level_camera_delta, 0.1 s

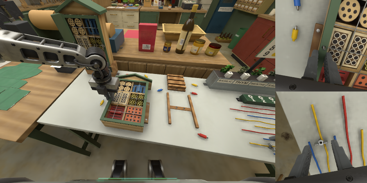R 552 405 77, 0 100 0, 18 0 98, 40. L -135 363 277, 0 100 0, 99 0 -16, 13. Base. Head 0 49. Camera 443, 0 75 66, 100 0 0

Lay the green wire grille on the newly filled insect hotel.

R500520500500500500500 L500500500500500500494 B500500500 E500500
